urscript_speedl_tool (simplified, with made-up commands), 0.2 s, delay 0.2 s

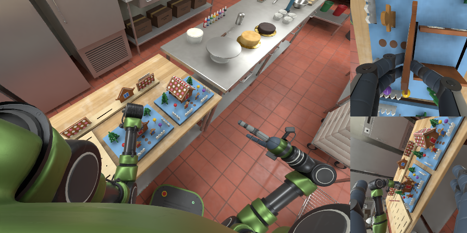R 285 527 254, -57 36 74, 60 80 7, 126, tips 0 -75 146, 12 74 147, -12 74 147. L -225 796 399, 6 100 -7, -72 9 69, 1, tips 0 9 145, 12 -10 146, -12 -9 146. Base. Camera 1773, 0 86 51, 100 0 0

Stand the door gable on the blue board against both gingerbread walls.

right: speedl(in_tool([0.000, 0.000, 0.000, 0.00, 0.00, 0.00]), a=5)
right: rq_move(0)
right: set_thumb([0.000, 0.000, 0.000])
right: set_index([0.000, 0.000, 0.000])
right: set_middle([0.000, 0.000, 0.000])
left: speedl(in_tool([0.000, 0.000, 0.000, 0.00, 0.00, 0.00]), a=5)
left: rq_move(255)
left: set_thumb([0.000, 0.000, 0.000])
left: set_index([0.000, 0.000, 0.000])
left: set_middle([0.000, 0.000, 0.000])
set_base([0.000, 0.000, 0.00])
